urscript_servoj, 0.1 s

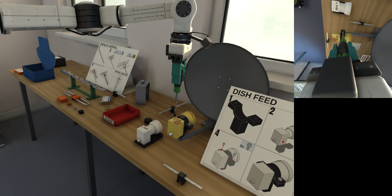R joints 14 88 78 50 -81 -98 -164, 805 -429 294, 0 0 -100, 98 19 0, 33. Torso joints 385. Base. Camera 169 -772 526, 74 55 -39, 61 -79 2
servoj([0.2431, 1.5315, 1.3588, 0.8708, -1.4081, -1.7054, -2.8594])
rq_move(165)
set_torso([0.385])
set_base([0.000, 0.000, 0.0000])

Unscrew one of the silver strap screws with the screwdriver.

servoj([0.2442, 1.5275, 1.3614, 0.8700, -1.4053, -1.7016, -2.8611])
rq_move(255)
set_base([0.000, 0.000, -0.0001])
